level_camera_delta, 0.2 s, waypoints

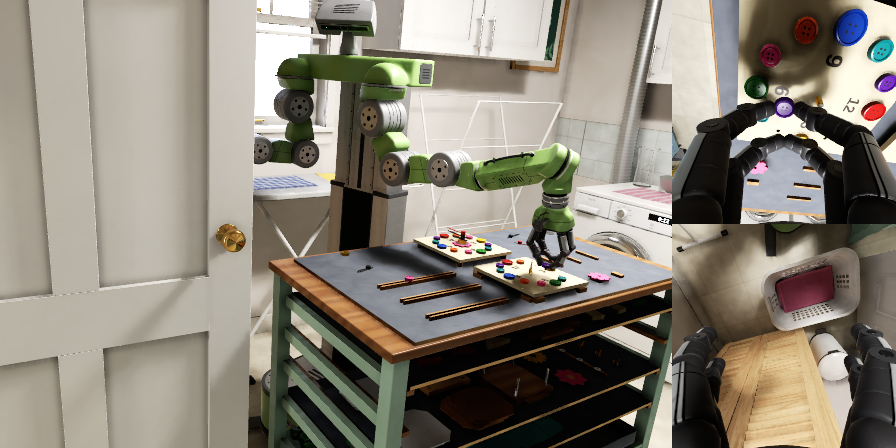R -514 442 1806, 0 100 0, 29 0 -96, 126, tips 18 -74 147, 18 74 147, -18 74 147, -18 -74 147. L 561 440 1330, 13 98 12, -67 0 74, 15, tips 18 16 146, 18 -16 146, -18 -5 143, -18 7 143. Base. Camera 522, 2 27 96, 100 -6 0

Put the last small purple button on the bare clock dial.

R500500499t500500500i500500500m500500500r500500500 L555513540500500499486t500488495i500517493m500507497r500493497 B500500500
